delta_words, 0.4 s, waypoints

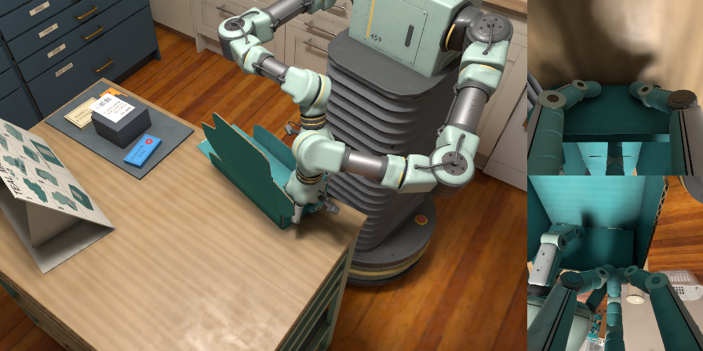R 124 944 768, 10 93 -36, 98 -3 20, 0, tips 0 -8 146, 3 3 143, -9 4 145. L 82 1000 719, -7 99 8, -34 5 -94, 39, tips 0 28 147, 25 -14 147, -23 -13 146. Base. Camera 1031, -1 77 64, 100 1 0

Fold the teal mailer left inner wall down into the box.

R left 2 down 14 away 1 tipaway 1 open 1t500505498i498488499m513496494 L down 3 near 2 tipnear 1 tipright 1 close 11t500488500i489506500m499500500 B500500500
